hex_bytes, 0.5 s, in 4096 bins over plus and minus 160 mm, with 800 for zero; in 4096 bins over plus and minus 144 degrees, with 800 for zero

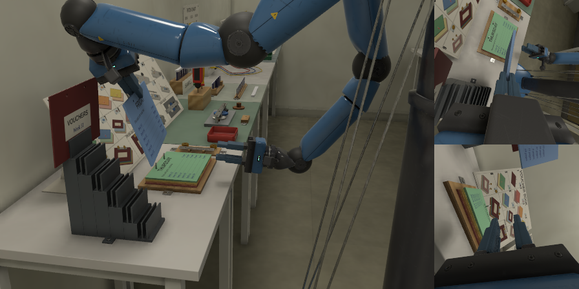R 10 440 1168, -99 -11 4, 11 -99 3, 28. L -188 228 992, 32 78 54, 93 -35 -5, 4. Base. Camera 533, 0 34 94, 100 0 0

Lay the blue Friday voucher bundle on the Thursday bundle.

9B0A6768F710878816B4896AA09BFE73F83071EFEB800800800
